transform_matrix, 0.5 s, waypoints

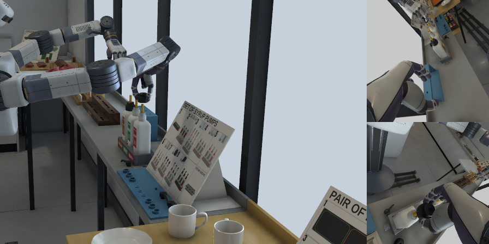R 595 -97 267, 0 0 -100, -56 83 -1, 33, tips 15 22 124, 24 69 126, 7 71 125, -10 43 56, -22 42 51. L 600 385 304, 0 0 -100, -24 97 0, 52, tips 15 -13 124, 23 -81 126, 6 -81 125, -10 -40 66, -21 -39 59. Base. Camera 36 -1906 659, 36 90 -25, 93 -37 4
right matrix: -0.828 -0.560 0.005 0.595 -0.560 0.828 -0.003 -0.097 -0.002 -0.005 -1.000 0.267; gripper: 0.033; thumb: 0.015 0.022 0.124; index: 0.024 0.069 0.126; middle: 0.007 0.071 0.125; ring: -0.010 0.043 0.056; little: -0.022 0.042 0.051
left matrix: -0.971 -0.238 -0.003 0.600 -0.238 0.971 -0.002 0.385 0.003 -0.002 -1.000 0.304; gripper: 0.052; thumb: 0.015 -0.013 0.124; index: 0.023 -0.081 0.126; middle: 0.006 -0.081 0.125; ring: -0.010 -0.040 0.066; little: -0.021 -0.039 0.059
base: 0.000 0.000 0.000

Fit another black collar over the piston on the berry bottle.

right matrix: -0.828 -0.560 -0.002 0.593 -0.560 0.828 0.002 -0.096 0.000 0.003 -1.000 0.240; gripper: 0.018; thumb: 0.016 0.039 0.120; index: 0.023 0.060 0.124; middle: 0.006 0.062 0.122; little: -0.021 0.042 0.051
left index: 0.023 -0.080 0.126; middle: 0.005 -0.081 0.125; ring: -0.010 -0.040 0.065; little: -0.021 -0.040 0.059
